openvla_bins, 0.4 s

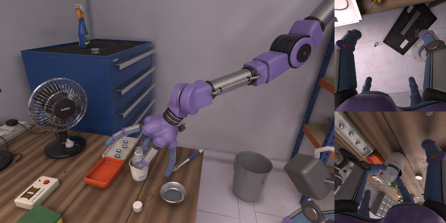R -93 159 703, -57 74 36, -1 43 -90, 36, tips 0 -27 178, 115 0 177, 0 28 178, -116 0 176. L 193 194 165, -2 91 41, -38 -39 84, 195, tips 0 110 179, 110 0 179, 0 -110 179, -110 0 179. Camera 1132, 2 -91 -41

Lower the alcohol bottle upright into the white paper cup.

128 129 129 128 128 128 28 128 126 129 128 128 128 127 130 130 128 128 128 128 128 128 128 128 128 255 128 128 128 128 128 128 128 128 128 128 128 128
